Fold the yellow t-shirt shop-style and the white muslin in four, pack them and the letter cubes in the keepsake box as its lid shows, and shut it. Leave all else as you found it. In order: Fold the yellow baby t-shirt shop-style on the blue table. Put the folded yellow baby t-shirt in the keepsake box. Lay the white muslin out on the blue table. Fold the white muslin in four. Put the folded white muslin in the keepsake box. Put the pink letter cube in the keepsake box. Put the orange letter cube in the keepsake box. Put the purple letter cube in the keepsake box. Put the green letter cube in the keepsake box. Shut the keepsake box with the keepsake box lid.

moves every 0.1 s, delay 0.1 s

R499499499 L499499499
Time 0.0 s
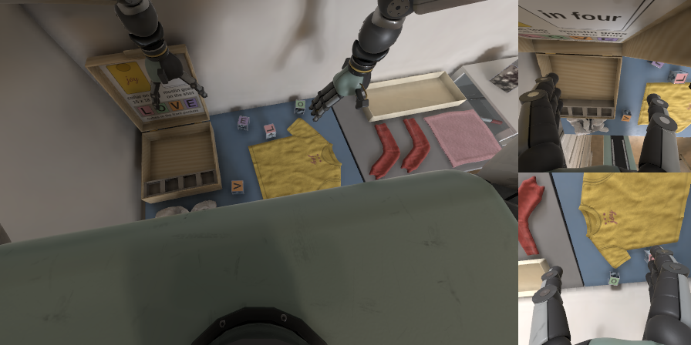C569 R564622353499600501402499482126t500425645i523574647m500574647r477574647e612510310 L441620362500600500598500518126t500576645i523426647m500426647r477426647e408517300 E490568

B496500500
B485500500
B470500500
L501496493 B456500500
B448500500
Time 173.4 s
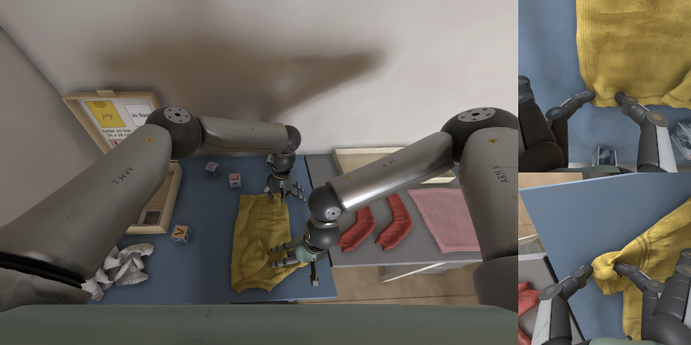C552 R539666290499600500400499499022t500477643i523600632m500517644r477596635e599557313 L522666348501600500400501499019t500521644i523401632m500485644r477401632e463560317 E500552

R496500499t500509498i500494505m500490497r500496503 L497500498t500491498i500506505m500509498r500506505
R496500499t500508498i500494505m500493498 L497500498t500493499i500507505m500506499r500507505
R496500499t500507499i500493505m500494499r500498501 L496500499t500494499i500507505m500505499r500507505
R496499499t500506499m500495499 L496501499t500494499i500507504m500506499r500507504
R496500499t500506499m500494499r500498501 L496501499t500494499i500507504r500507504
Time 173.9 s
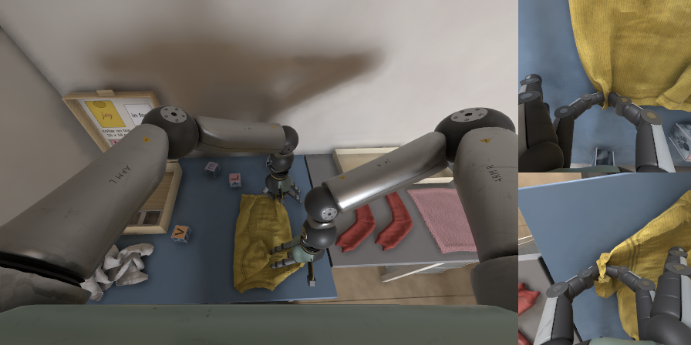C552 R537667290499600500400499499001t500488642i523591639m500506642r477589640e597558313 L521666347501600500400501499000t500512642i523410639m500494642r477410639e461560318 E500552

R496500499t500506498i500497502m500493498r500496502 L496501499t500494499i500507504m500507498r500506504
R496500499t500507498i500497502r500495503 L496501499t500494498i500507504m500508497r500506503
Rm500492497r500495503 L496501499t500493498m500509497
R498501500r500496502 Lr500502501
R498501500t500508498 Lr500503501
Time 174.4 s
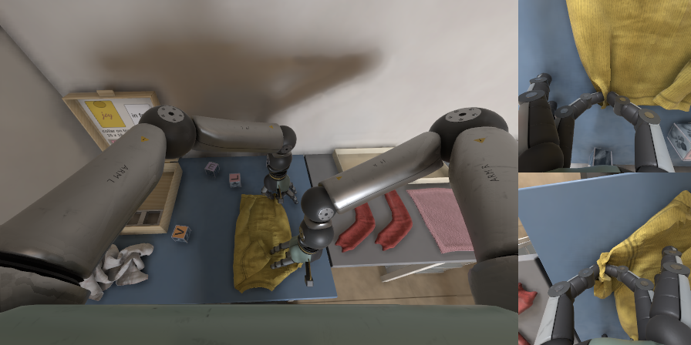C552 R536667290499600500400499499000t500488643i523586642m500506643r477584643e595558314 L520666348501600500400501499000t500511643i523419644m500493643r477419644e460560318 E500552

Li500501500m500510496
R499500499m500491497r500498501
Rt500508497r500497501 Lt500493497i500501500r500502501
Rm500490496 L498501499i500502501
Rt500509497
Rr500498501
hold
Rm500489495
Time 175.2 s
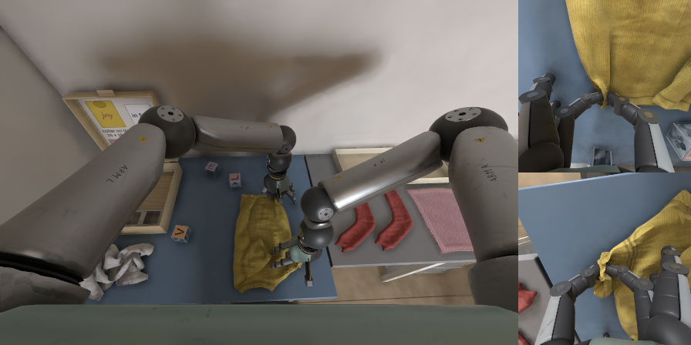C552 R536667290499600500400499499000t500489644i523586642m500506643r477578645e595558314 L520666348501600500400501499000t500510643i523422645m500493643r477423645e460560318 E500552

R498497500t500509496 L498499499500500499500
R497491500 L498496499500501498500
R496486499 L498493499500501496500
R496485498500501499500 L498492498500500496500
R495485499 L497492498500499496500
R494486499 L497493499500500496500
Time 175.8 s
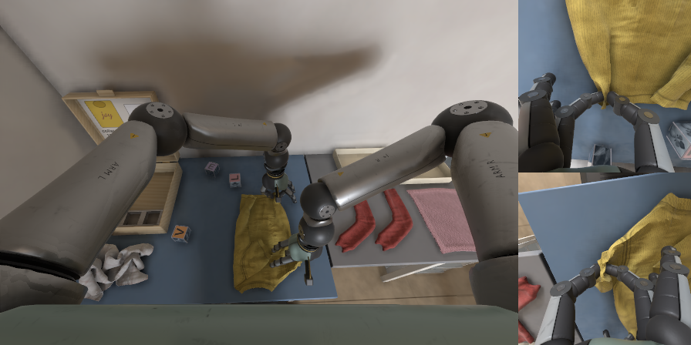C553 R535661290500600500400500500000t500489644i523586642m500506643r477578645e594553315 L519664347506600500400506499000t500511643i523422645m500493643r477423645e454559319 E500552

R492487499 L497493500500500496500
R490487499 L497493499500500497500
R489487499 L497494498500500497500
R488488499 L496495499500500497500
R487490499 L496495499500500496500
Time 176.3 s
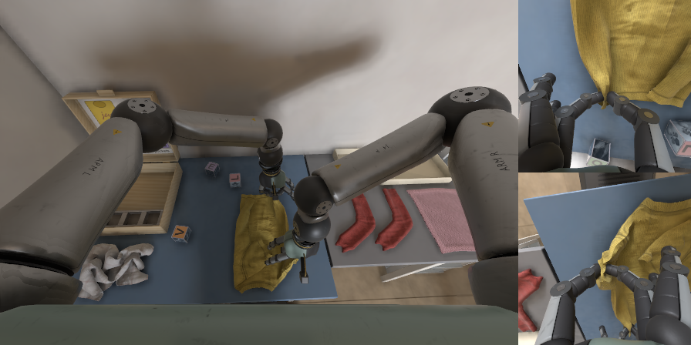C552 R529653290500600500400500500000t500489644i523586642m500506643r477578645e588549317 L518660347513599500401513499000t500511643i523422645m500493643r477423645e447558319 E500552

R487493499 L496496499500500496500
R486496499 L496498499500500496500
R486498499e483498504 L496499499500500497500
R486500499e483500504 L496500498500500496500
R485502499e485502503 L495501499500500496500
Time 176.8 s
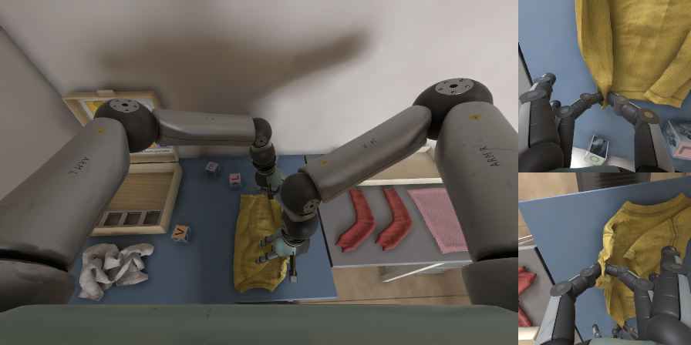C553 R523652290500600500400500500000t500489644i523586642m500506643r477578645e580548319 L517660347519598500402519499000t500511643i523422645m500493643r477423645e440559319 E500552

R484503499 L494502499500500496500
R484501499 L495500499501500496500
R485502499 L496500499501500496500
R487504498 L496501499500500496500
R488505499 L496502499500500497500
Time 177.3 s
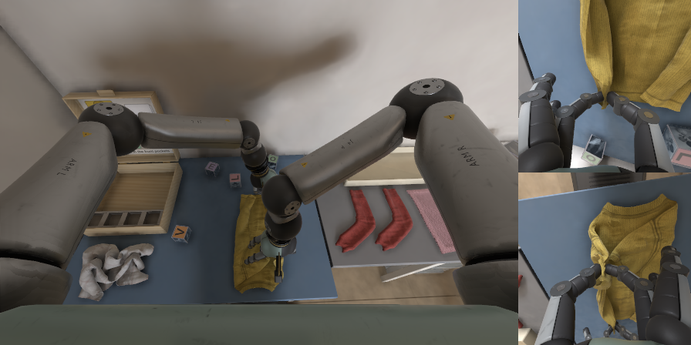C552 R515653290500600499400500500000t500489644i523586642m500506643r477578645e572550320 L514660347527596501404527500000t500511643i523422645m500493643r477423645e433560318 E500552

R488506499 L497502498500500497500
R489507499 L497502499500500497500
R490509499 L497503499500500497500
R490511500 L498503499500500497500
R491512499 L497503499500500498500
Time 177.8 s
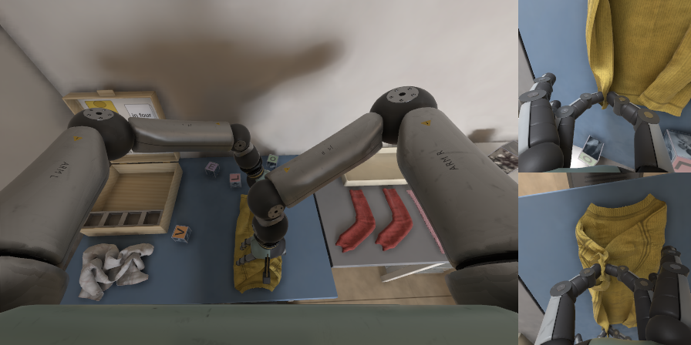C552 R509657290500600499400500500000t500489644i523586642m500506643r477578645e565554320 L513662347532595501405532500000t500511643i523422645m500493643r477423645e428562317 E500552

R493509498 L498502499500500498500
R497503499
hold
hold
hold
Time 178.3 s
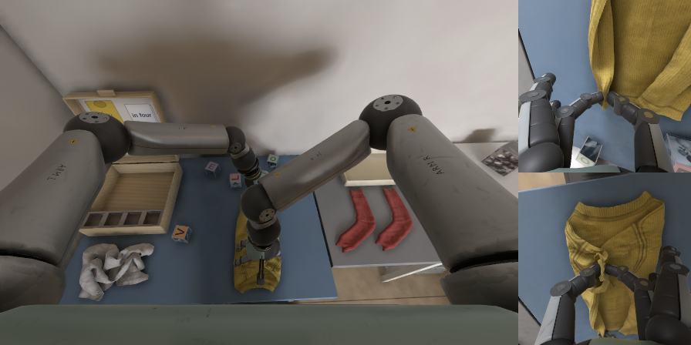C552 R506661290500600499400500500000t500489644i523586642m500506643r477578645e564556320 L512663347535594501406535499000t500511643i523422645m500493643r477423645e427563316 E500552

hold
hold
L501499499
hold
hold
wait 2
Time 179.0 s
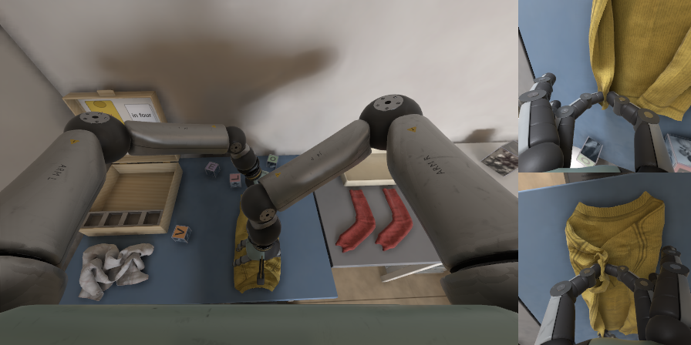C552 R506661290500600499400500500000t500489644i523586642m500506643r477578645e564556320 L512663347534594501406534499000t500511643i523422645m500493643r477423645e427563316 E500552

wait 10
R501499499501499500500 L501499499500500503500
Rt500507497i500503498m500492497r500505498 L502498499500500505500t500493498m500509497r500499499
Rt500500499i500508495m500501501r500514492 L503497499500500506500t500497499i500493497m500505499r500493496
R501499499t500496501i500514489m500506503r500517490 L502498499500500506500t500502500i500483490m500498501r500484491
Rt500492501i500512490m500511503r500520486 L502498499500500506500t500509501i500482489m500489502r500483490
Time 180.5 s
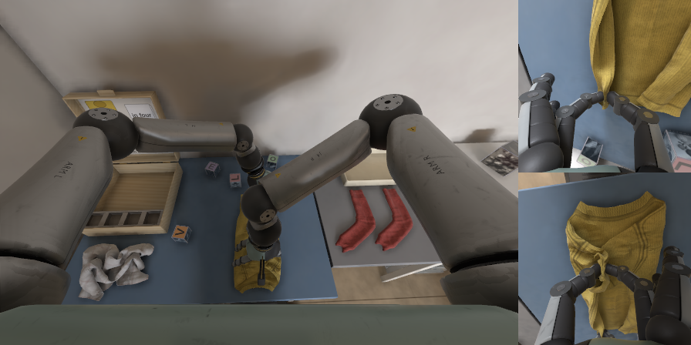C552 R506660290500600500400500499002t500488644i523593637m500508645r477588640e563556320 L513662347527596500404527499001t500512644i523416643m500493644r477416642e433561318 E500552

R501498499t500495501i500508493m500508502r500513491 L502497499500499506500t500505501i500486490m500492503r500486491
Rt500494501i500506495m500507501r500508493 L502497499500500506500t500507501i500488491m500491502r500489492
Rt500498500m500502500 L502498499500500506500t500503501m500496501r500491493
R500498499t500495500m500504500r500502498 L502497499500500505500t500506500m500494500
Rt500498500m500501500 L503497499500500505500t500502500m500498500
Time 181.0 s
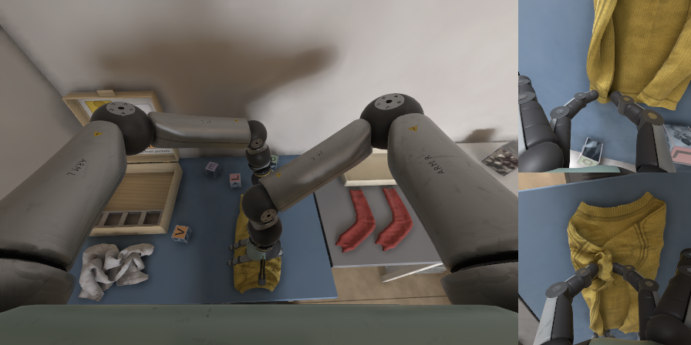C553 R507660290500600500400500499018t500481645i523603629m500517647r477602629e564556320 L514662347516599500401516499019t500519645i523398629m500482646r477398630e441559319 E500552

R501498499t500495500m500504500 L502497500500500506500t500505500m500496500
R501498499t500498500m500502500 L502497499500500506500t500502500m500498500
R501498499t500496500m500505500 L502496499501500506500t500505500m500495500
R500498499t500499500m500502500 L502496498500500506500t500502500m500498500
R500498499t500496500m500504500 L502497499500500506500t500505500m500496500e521495499
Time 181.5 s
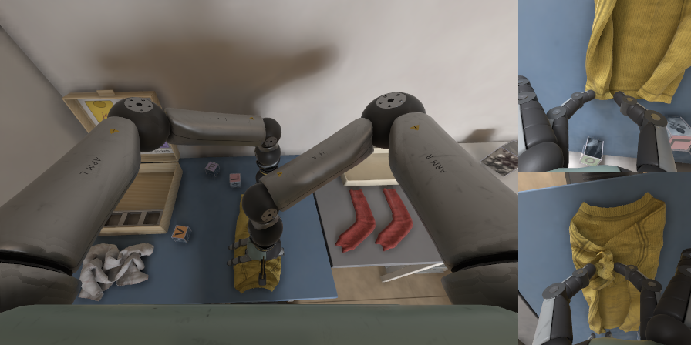C552 R507659290500600500400500499027t500477645i523603629m500522647r477603629e564555320 L515660347504600500400504499030t500524645i523397629m500477647r477397629e450557319 E500552

R500498499t500493500m500507500 L502497499500500506500t500507500m500494500
R501498499t500490500m500510500 Lt500509500m500491500
hold
hold
hold
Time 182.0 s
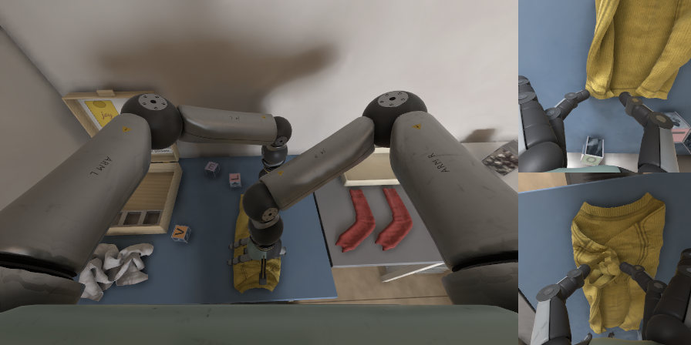C552 R507658290500600500400500499046t500468645i523603629m500531647r477603629e564554320 L515659347500600500400500499046t500533645i523397629m500469647r477397629e455555319 E500552

hold
hold
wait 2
R501499500 L504496494500500503500
R502499501 L508492490500500506500
R503500502 L510492489501500507500
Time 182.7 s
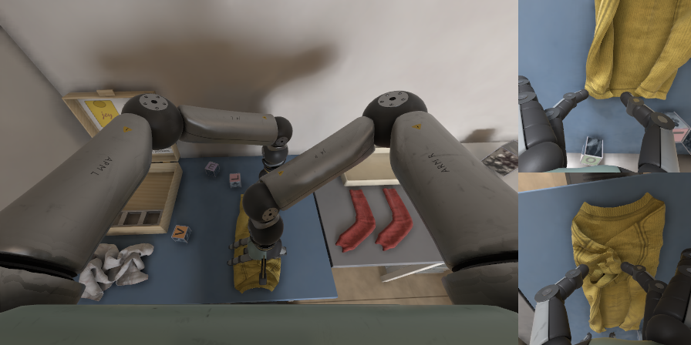C553 R508658290500600500400500499048t500467645i523603629m500532647r477603629e565554320 L517659346497600500400497499048t500533645i523397629m500468647r477397629e460554318 E500552

R503500502 L508494489501500506500
R502499502 L506497491500500506500e523496494
R501499502 L505498492500500507500e527495492
R501500502e501497500 L503499492500500505500e521497495
R501500501 L501501492500501503500e513499497
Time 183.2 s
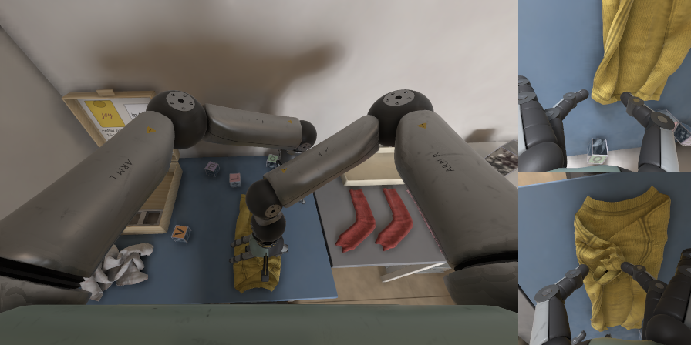C553 R509657292500600500400500499048t500467645i523603629m500532647r477603629e566552320 L520655341485599500401485499048t500533645i523397629m500468647r477397629e471551316 E500552

R500502502 L500506493500500502500e510503497
R500506501 L499513493500500501500e507508498
R501504502 L499512495e502509499
R500503502 L499509496
R498503500 L497506497
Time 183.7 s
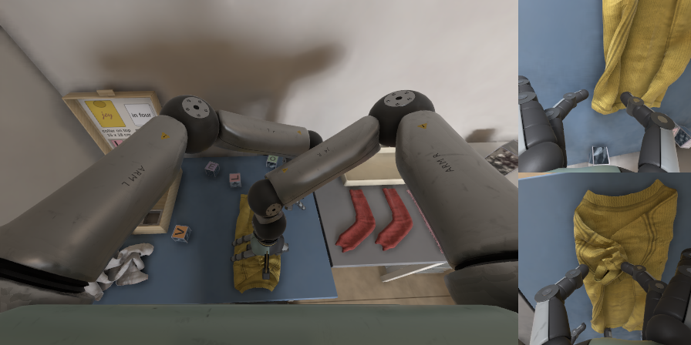C553 R509661293500600500400500499048t500467645i523603629m500532647r477603629e567555320 L520662338482598500402482499048t500533645i523397629m500468647r477397629e473555315 E500552

R495501499 L495501498
R491499499 L491499499
R487499499 L487499499
R486500499 L485499499
R486500499 L486499499
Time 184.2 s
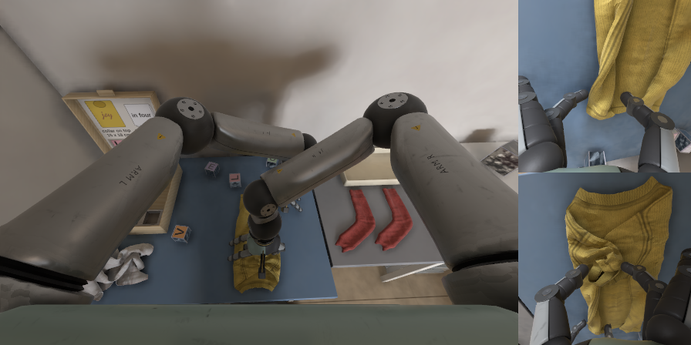C552 R505661293500600500400500499048t500467645i523603629m500532647r477603629e562556320 L516663338482598500402482499048t500533645i523397629m500468647r477397629e468555316 E500552

R487500499 L487498499
R488500499 L488497498
R488500499 L489496499
R489500499 L489496499
R489499499 L489496499
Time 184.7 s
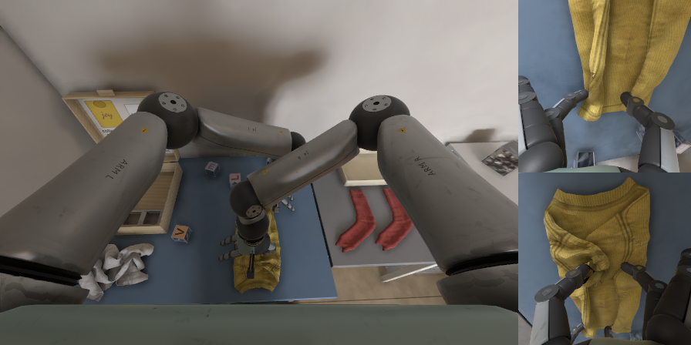C552 R498661293500600500400500499048t500467645i523603629m500532647r477603629e557557320 L509662338482598500402482499048t500533645i523397629m500468647r477397629e462553318 E500552

R489499499 L489497499
R489499499 L488498499
R490500499 L488499499
R491500499 L488499499
R491499499 L489499499
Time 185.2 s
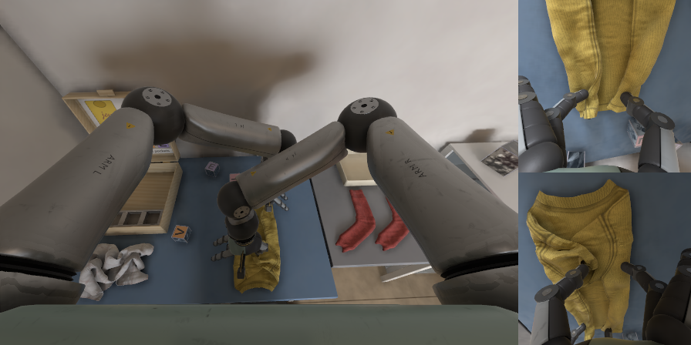C552 R492662293500600500400500499048t500467645i523603629m500532647r477603629e552558319 L502661338482598500402482499048t500533645i523397629m500468647r477397629e456552319 E500552

R492499499 L489499499
R493499499 L489499499e493496502
R496500499 L493499498
hold
R500499499
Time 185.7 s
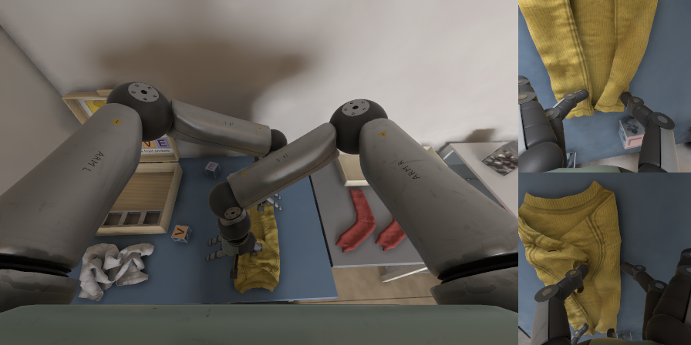C552 R490661293500600500400500499048t500467645i523603629m500532647r477603629e549558319 L498661338482598500402483499048t500533645i523397629m500468647r477397629e452550319 E500552

hold
hold
R502487498e502489501 L497487509
R504476497500499500500e505480502 L493475517
R509477496500497500500e509483502 L489475513500502498500
